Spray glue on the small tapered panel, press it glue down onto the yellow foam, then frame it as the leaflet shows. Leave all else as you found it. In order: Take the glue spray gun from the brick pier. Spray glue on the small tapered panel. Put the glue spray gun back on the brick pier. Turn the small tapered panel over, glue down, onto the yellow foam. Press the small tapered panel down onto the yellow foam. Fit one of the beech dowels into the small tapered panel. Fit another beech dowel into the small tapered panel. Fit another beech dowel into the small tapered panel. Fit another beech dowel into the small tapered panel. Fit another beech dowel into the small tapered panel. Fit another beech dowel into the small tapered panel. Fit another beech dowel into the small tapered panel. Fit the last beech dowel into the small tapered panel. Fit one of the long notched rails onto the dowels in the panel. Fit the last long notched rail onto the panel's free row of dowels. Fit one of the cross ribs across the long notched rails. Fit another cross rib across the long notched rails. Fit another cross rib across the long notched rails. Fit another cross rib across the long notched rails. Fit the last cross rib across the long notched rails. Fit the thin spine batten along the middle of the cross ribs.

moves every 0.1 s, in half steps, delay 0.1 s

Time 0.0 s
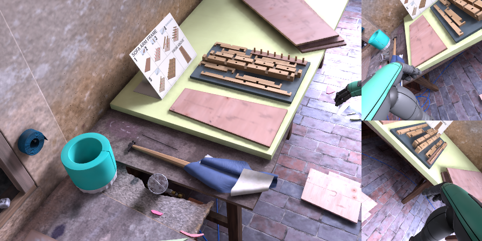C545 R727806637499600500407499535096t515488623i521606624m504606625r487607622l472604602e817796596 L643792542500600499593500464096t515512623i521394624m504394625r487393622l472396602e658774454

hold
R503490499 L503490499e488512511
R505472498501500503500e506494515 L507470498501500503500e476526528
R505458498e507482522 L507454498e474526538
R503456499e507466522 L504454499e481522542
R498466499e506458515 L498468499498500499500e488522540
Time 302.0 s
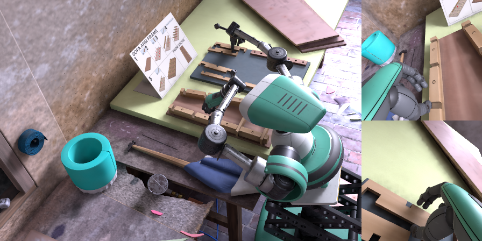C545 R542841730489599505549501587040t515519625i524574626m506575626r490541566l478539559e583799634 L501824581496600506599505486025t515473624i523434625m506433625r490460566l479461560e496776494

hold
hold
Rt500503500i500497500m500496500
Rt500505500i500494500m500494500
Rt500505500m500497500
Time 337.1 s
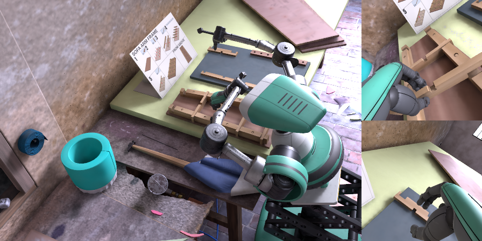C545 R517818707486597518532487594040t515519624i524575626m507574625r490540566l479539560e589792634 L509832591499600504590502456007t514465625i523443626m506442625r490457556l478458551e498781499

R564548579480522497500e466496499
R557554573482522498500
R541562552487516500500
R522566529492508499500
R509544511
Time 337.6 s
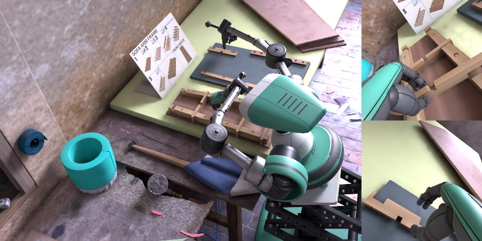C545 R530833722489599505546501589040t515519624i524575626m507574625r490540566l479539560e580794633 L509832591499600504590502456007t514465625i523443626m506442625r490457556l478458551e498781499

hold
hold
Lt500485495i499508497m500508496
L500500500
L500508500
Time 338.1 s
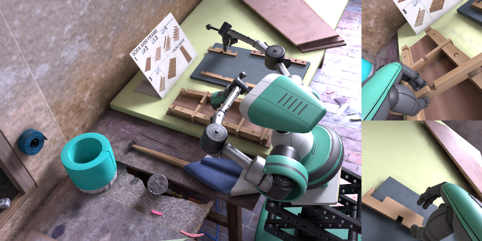C545 R530835722489599505547501588040t515519624i524575626m507574625r490540566l479539560e580795633 L509832591499600504590502456007t514465624i524443626m506443625r490457556l478458551e498781499

L500516500502498501500
L500522500
L500524500
L500518500
hold
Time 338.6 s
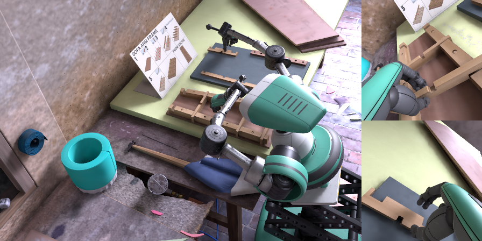C545 R530835722489599505547501588040t515519624i524575626m507574625r490540566l479539560e580795633 L509837592499600504590503457007t514465624i524443625m507442625r490457556l478458551e497784500

hold
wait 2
L500502500500496500500t502484495
L500504500498494499500
L501506498
L499504496
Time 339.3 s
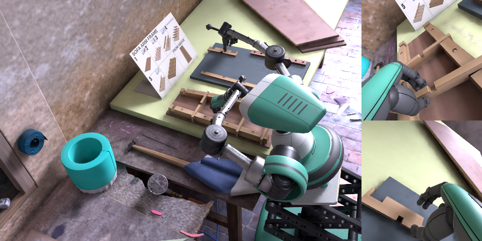C545 R530835722489599505547501588040t515519624i524575626m507574625r490540566l479539560e580795633 L509838592499600503591502459007t514465625i524443625m507443625r490457556l478458551e498784501

L501502496500498500500
L503502499
L501502503
hold
L497500501
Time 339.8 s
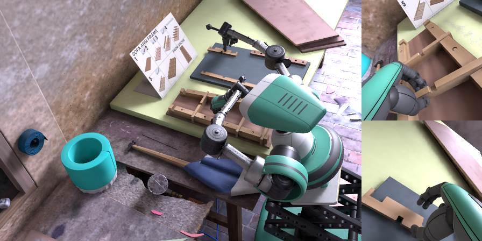C545 R530835722489599505547501588040t515519624i524575626m507574625r490540566l479539560e580795633 L509839592499600503592502460007t514465625i524443625m507443625r490457556l478458551e498784501

L497500501
L498500499
hold
R500500500 L501502498
hold
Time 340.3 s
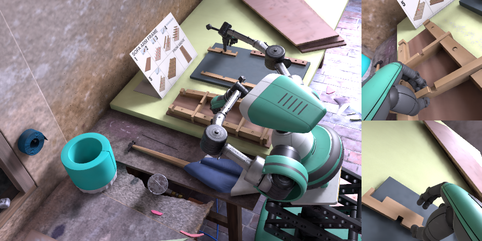C545 R530835722489599505547501588040t515519624i524575626m507574625r490540566l479539560e580795633 L508839592499600503592502460007t514465625i524444625m507443625r490457556l478458551e498785501

hold
L500500500
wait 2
L500506500501500498500
L500512500499500496500e494520500
L499516497e492526499
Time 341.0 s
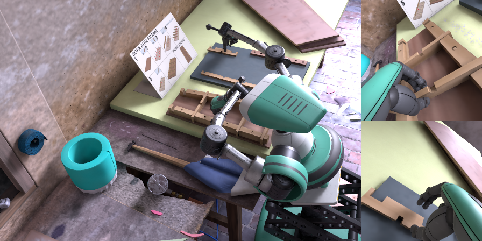C545 R530835722489599505547501588040t515519624i524575626m507574625r490540566l479539560e580795633 L509841592500600503592501460007t514465625i524444625m507443625r490457556l478458551e497787501

L499514497499500496500e492526499
L498508499
hold
Lt503484494i499506498
hold
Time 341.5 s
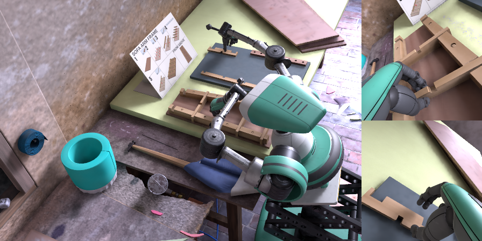C545 R530835722489599505547501588040t515519624i524575626m507574625r490540566l479539560e580795633 L508842592502600503592499460007t514465624i524444625m506443625r490457556l478458551e496790501

Lt502488496i499505498m499506497
Lt500496499i500502499m500502499
Lt500501500i500499500m500499500
Lt500501500i500498500m500499500
Lt500501500i500498500m500498500
Lt500502500i500497500m500497500
Lt500505500i500494500m500494500r500501501l500501501
Lt501506499i500493500m500494500r500503503
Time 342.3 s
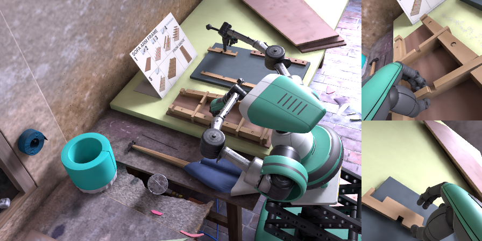C545 R530835722489599505547501588040t515519624i524575626m507574625r490540566l479539560e580795633 L508843592503600503592499460014t514468625i524441625m507440625r490457556l478458551e496790501

Lm500495500r500502506l501502505
Lt501502500l501501503
Ll501501506
Lr500500502l500501504
Lt500499500r500500502l500501504
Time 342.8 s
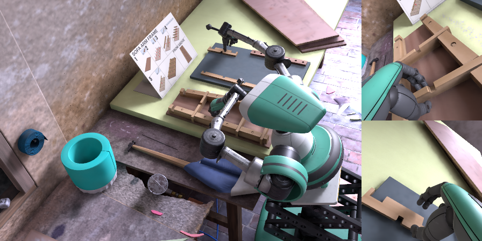C545 R530835722489599505547501588040t515519624i524575626m507574625r490540566l479539560e580795633 L508843592503600503592499460025t515474624i524434625m507434625r490460562l479460556e496790501

Lr500500502l500500502
Lr500500502
R501502498 L502494501r500500502
R498514493500502500500 L502462501r500500502
R496528488 L502428501
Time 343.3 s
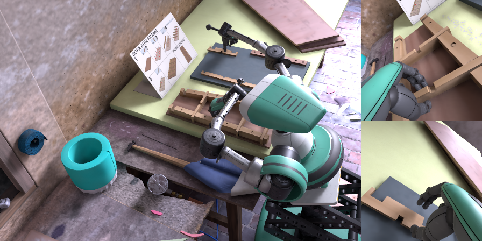C545 R530836722489599505547501588040t515519624i524575626m507574625r490540566l479539560e580795633 L508840592503600503592499460024t515473624i524434625m507434625r490460565l478461559e496789501

R495532490 L501410498e514446496
R499528496 L503414499e517440493
R502516501 L502444501e514458496
hold
L498500499
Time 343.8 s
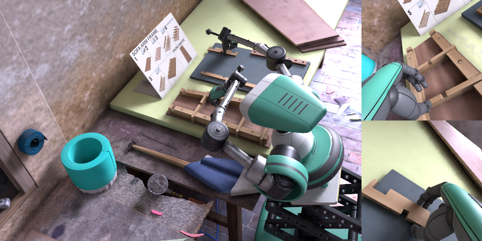C545 R530842721489599505547501588040t515519624i524575626m507574625r490540566l479539560e581797634 L509824592502600503592499460024t515473624i524434625m507434625r490460566l478461559e499779500

hold
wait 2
Rt500505500i500494500m500495500
hold
Ri500493500
Rt500499500i500498499m500495500
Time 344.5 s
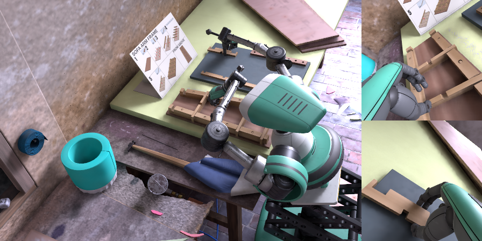C545 R529842721489599505547501588034t515522624i524571626m507571625r490540566l479539560e581797634 L508824592502600503592499460024t515473624i524434625m507434625r490460566l478461559e499779500

Rt500504499i500496499m500498499
Rt501511498i499494499m500497499r500500498l500500498
Rt502518496i499492498m499495498r500500497l501500497
hold
R501494498i499491498m499493498r500500497l501501497
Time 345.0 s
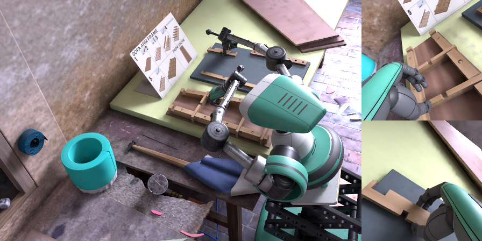C545 R529842721489599505547501588031t515523624i524569625m506570625r490540563l479539557e581797634 L508824592502600503592499460024t515473624i524434625m507434625r490460566l478461559e499779500

R501482498m500493498r500500497
R500466500l500500498
R500450500r500500497l500500498
R500440500
R500436500r500501497l500501498
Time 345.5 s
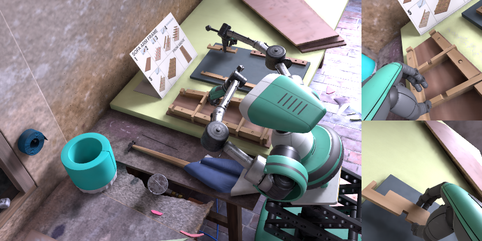C545 R529833721489599505547501588031t515523624i524569626m506569625r491540559l479540554e580794633 L508824592502600503592499460024t515473624i524434625m507434625r490460566l478461559e499779500

R500450500
R500476500
R500494500t501516496r499501498l500501498
hold
R501498498502502501500
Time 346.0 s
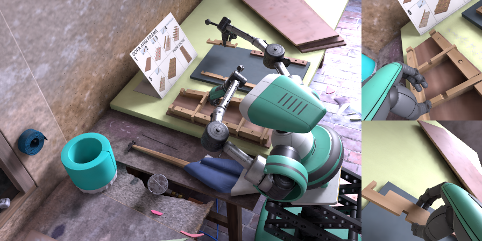C545 R529827721489599505547501588031t515523624i524569626m506569625r490541556l478542551e579792633 L508824592502600503592499460024t515473624i524434625m507434625r490460566l478461559e499779500

R501498498r500502499
R500498500500500500500
hold
hold
hold
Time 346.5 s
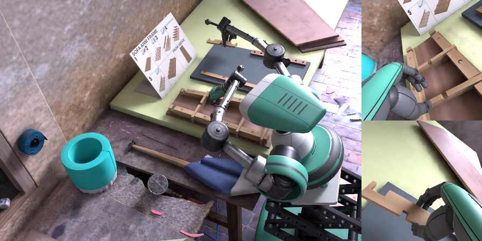C545 R529826721489599505548501588031t515523624i524569626m506569625r490543556l478542551e578792633 L508824592502600503592499460024t515473624i524434625m507434625r490460566l478461559e499779500

R492494455489496501500e530492504 L474490491499502497500i500499500
R484490410480492502500e552492507 L447480482499502496500
R482486388473488504500 L434476475502504494500
R480484387473488504500 L436476476502504494500
R479488389472488503500 L436476478501506496500
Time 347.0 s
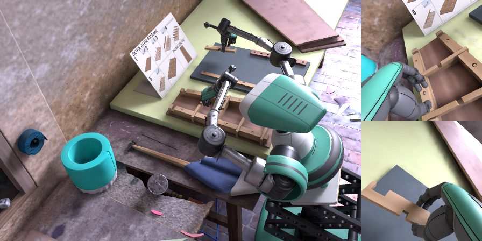C545 R525824700487599489541515590031t515523624i524569626m506569625r490543556l478542551e589792634 L496820588506600503591496458025t515473624i524433625m507434625r490460566l478461559e494779493

R478490391472488503500 L436474478501506496500
R479488389470488502500 L438472472503506497500
R480488387472488501500e510496497 L441470469503508497500
R480488387472488501500e507492498 L443468468505510498500
R479488389472488503500 L444468466507510498500e484496454
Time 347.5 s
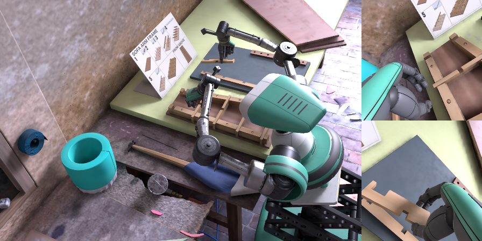C545 R519821670487593465531537588031t515523624i524569626m506569625r490543556l478542551e593792634 L480813581510599505587494451025t515473624i524433625m507434625r490460566l478461559e489780482

R479488389470488502500 L447464463506512500500
R479488389470486502500 L453462458508514501500
R478490387472486503500 L459460454509518503500
R478490387472488503500 L464460452509520503500
R478490387472488503500e488492498 L475460449509524505500
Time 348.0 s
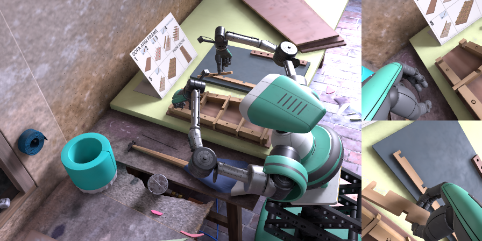C545 R513818641490581443520558579031t515523624i524569626m506569625r490543556l478542551e592792634 L468803570510599511579499439025t515473624i524433625m507434625r490460566l478461559e485781468

R477490388472488503500e486488497 L487462447510526508500
R477490388472488503500 L500466449509528510500
R478490387472488503500 L510472453509530511500
R478490387472488503500 L519476456509530511500
R478490387472486503500 L527480459507530511500
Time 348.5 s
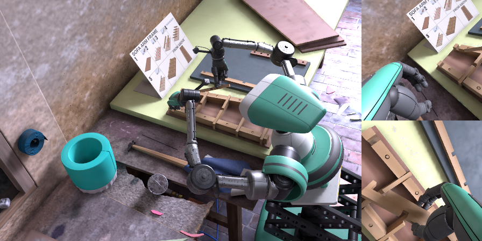C545 R507815611496565425511575565031t515523624i524569626m506569625r490543556l478542551e587790634 L468795558504598517561511422025t515473624i524433625m507434625r490460566l478461559e483785452

R478490387472486503500 L535486459507530511500e504514446
R476490386472488503500e468492493 L539490461506528513500e506514445
R476490386472488503500e467492493 L543492462506528513500e507518449
R476490386472488503500e463494491 L548498466506528513500e507520454
R478492387472488503500e459498490 L543514473505526510500e507522462
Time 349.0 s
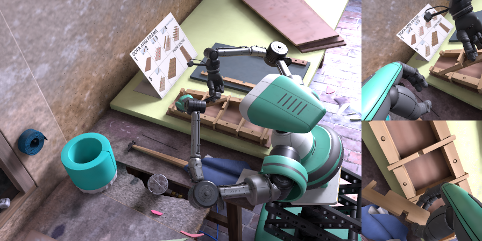C545 R501812581504546411502589546031t515523624i524569626m506569625r490543556l478542551e578789632 L478793548497597523537522410025t515473624i524433625m507434625r490460566l478461559e485789439

R478492385472488503500e455500489 L533526484504520508500e505524468
R476490384472488503500e450500485 L516536497502512505500
R478492393473490504500 L507538504
R485494432482494502500 L501524504
R496498473
